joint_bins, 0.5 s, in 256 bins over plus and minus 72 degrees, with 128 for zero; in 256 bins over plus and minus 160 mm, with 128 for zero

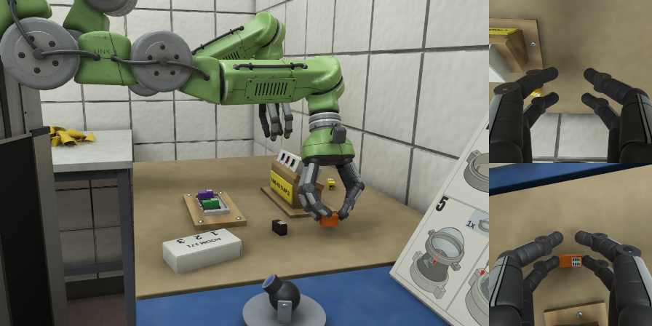R joints -27 23 52 16 115 119 -28, 591 -49 47, 10 -41 -91, -97 -24 0, 13, tips 18 -16 145, 18 13 144, -18 22 147, -18 -22 147. L joints 13 -32 92 56 52 -140 -27, 470 294 131, 13 5 -99, -39 92 0, 30, tips 18 23 146, 18 -23 147, -18 -23 147, -18 23 147. Torso joints 733. Base. Camera 526 -749 303, -13 96 -24, 99 14 1

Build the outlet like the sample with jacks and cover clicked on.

130 128 137 121 111 178 164 55 128 128 128 128 128 128 128 128 127 128 128 128 128 128 128 128 128 128 128 61 128 128 128 128 128 128 128 128 128 128 128 128 128 128 128 128
